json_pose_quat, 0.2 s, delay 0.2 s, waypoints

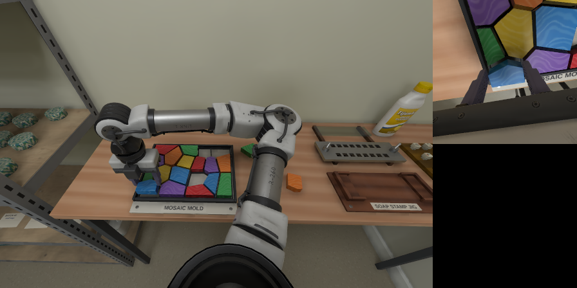R 488 275 58, 0 -1 -100, 21 -98 0, 58. Base. Camera 250 15 502, 69 13 -71, 19 -98 0
{"arm": {"position": [0.488, 0.275, 0.058], "rotation": [0.002, 0.995, 0.103, -0.001], "gripper": 0.058}, "base": [0.000, 0.000, 0.000]}

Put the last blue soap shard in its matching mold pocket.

{"arm": {"position": [0.488, 0.274, 0.042], "rotation": [0.003, 0.994, 0.105, -0.002], "gripper": 0.055}}
